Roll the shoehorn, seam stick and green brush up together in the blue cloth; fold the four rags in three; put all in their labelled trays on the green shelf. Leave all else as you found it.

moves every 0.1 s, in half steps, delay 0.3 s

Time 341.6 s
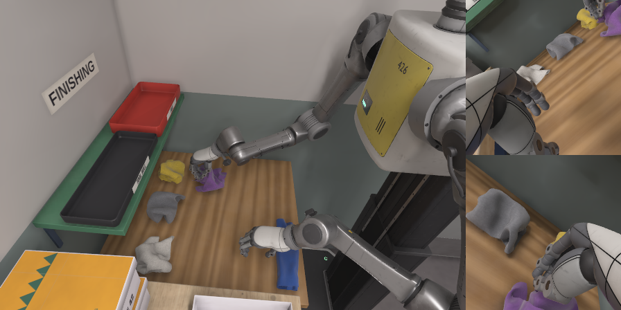C541 R477695443494600501401494508000t518547632i525557634m507559635r489555632e588643467 L529686356487599504596514476050t513482634i525416635m506416635r489416631e627637291

Rt500510496m500495498
Rt500510496
Rt500510496
Rt500511496
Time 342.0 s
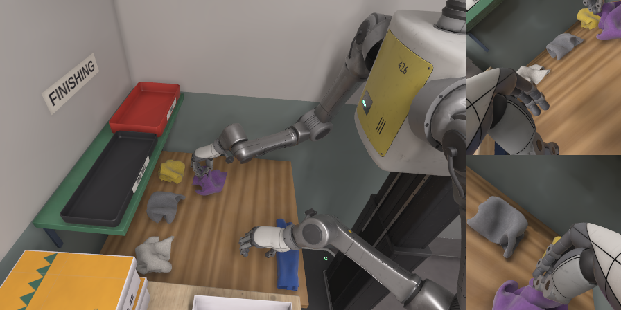C541 R478690442491600501401491508000t518547632i524557635m506558635r489555632e590644468 L529686356487599504596514476050t513482634i525416635m506416635r489416631e627637291

Rt500511496
Rt500511496
Rt500511496i499493497r500499500
Rt500511496
Rt500511496
Rt500511495
Rt501511495m500494497
Rt500511495
Rt500511496
Rt500511496
Rt500511496
Rt501511496
Rt501511496
Rt501511496
Rt501511495
Rt501511495
Rt501511495
Rt501511496
Rt501511496
Rt501511496
Rt501511496
Rt501511496
Rt501511496
Rt501511495
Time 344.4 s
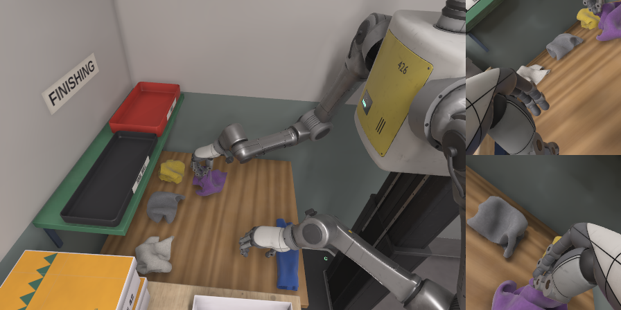C541 R478690442492600501401492508000t518547632i524557635m506558635r489554632e590644468 L529686356487599504596514476050t513482634i525416635m506416635r489416631e627637291

Rt501511495
Rt501511495
Rt501511496
Rt501511496
Rt501511496
Rt501511496
R505488497500498503500t501511496
R515462491499498507500t501511496
R523440487500498510500t501511495e524502511
R527432485501496511500t501511495
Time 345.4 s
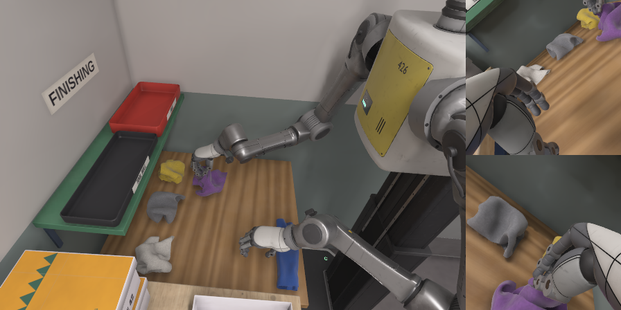C541 R478690442492600501401492508000t518547632i524557635m506558635r489554632e590644468 L529686356487599504596514476050t513482634i525416635m506416635r489416631e627637291

R526430483501496511500t501511495
R526434480501496511500t501511496
R526436477500496513500t501511496
R526438477500496513500t501511496
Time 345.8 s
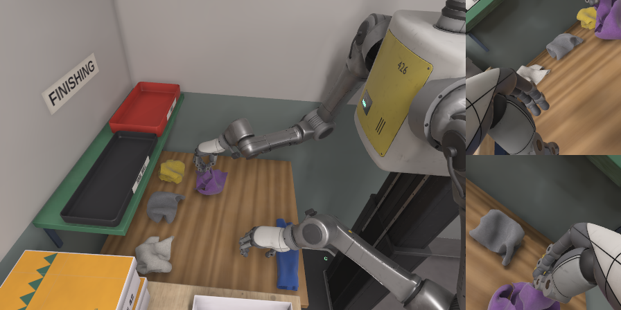C541 R481682440486599501401486507000t518547632i524557635m506558635r489554632e595644469 L529686356487599504596514476050t513482634i525416635m506416635r489416631e627637291

R524438476500496510500t501511496
R525440474500496510500t501511496
R524444473500494510500t501511496e509500502
R525444471500492510500t501511495e505500504
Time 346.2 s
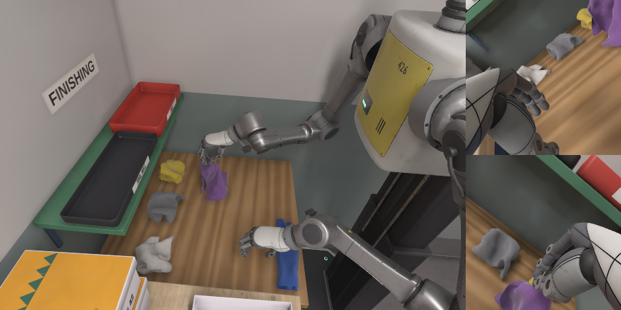C541 R486666435476597501403476503000t518547632i524557635m506558635r489554632e600645469 L529686356487599504596514476050t513482634i525416635m506416635r489416631e627637291

R524444470501492508500t501511495e501500498
R524446466500494510500t501511495e502502491
R524446463500494510500t501511496e500502487
R524450463498494509500t501511496
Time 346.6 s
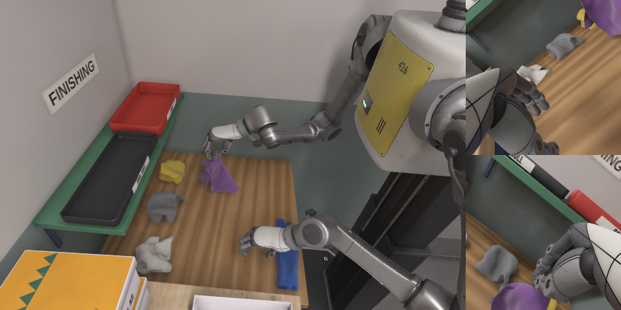C541 R491654429469595500405469499000t518547633i524557635m506558635r489554632e602645468 L529686356487599504596514476050t513482634i525416635m506416635r489416631e626637291

R523450462498492509500t501511496
R524452460500492510500t501511496
R520458465499494507500t501511496
R512478481t501511496
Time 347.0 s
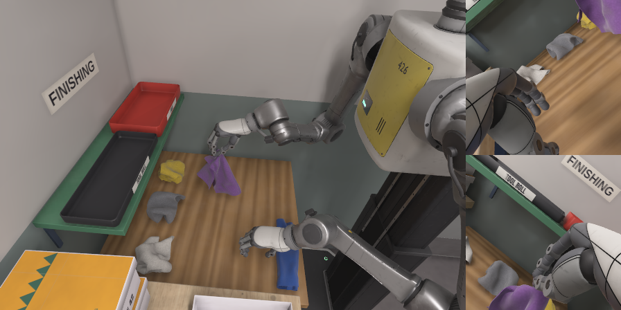C541 R495643422463593498407462495000t518547632i524557635m506558635r489554632e603646466 L529686356487599504596514476050t513482634i525416635m506416635r489416631e626637291

Rt501511496
Rt501511495
R502498501t501511495i499492497m500494498
R503498500t501511495
